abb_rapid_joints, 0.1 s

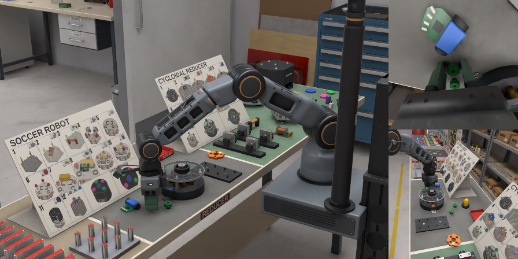R joints -47 51 75 0 54 12, 444 405 19, 0 0 -100, 56 -83 0, 33. Torso joints 490. Base. Camera -544 1677 899, 51 -78 -37, -84 -54 -2
MoveAbsJ [-46.5,50.8,75.0,0.0,54.5,12.2], vmax, fine, tool0;
g_MoveTo 32.8;
Set_torso [489.8];
Set_base [0.0,0.0,0.0];

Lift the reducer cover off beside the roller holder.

MoveAbsJ [-46.5,50.4,75.1,0.0,54.7,12.1], vmax, fine, tool0;
g_MoveTo 38.9;
